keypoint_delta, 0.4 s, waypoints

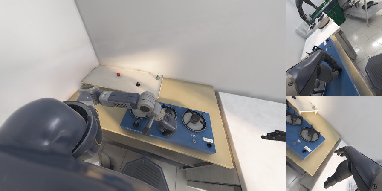R 466 385 54, 0 100 0, 14 0 99, 96, tips 15 -12 123, 21 106 124, 4 106 125, -13 107 122, -28 104 102. L 118 521 183, 0 100 0, -96 0 27, 10, tips 14 -34 124, 24 -59 125, 6 -59 126, -10 -43 55, -22 -42 50. Base. Head 28 50. Camera 610, 0 77 64, 100 0 0

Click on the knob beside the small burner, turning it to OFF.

R500500501499501500500501500 L500480500491500503509500497t501505499i500494500m500492499r500501500l501500500 B500500500 E499500
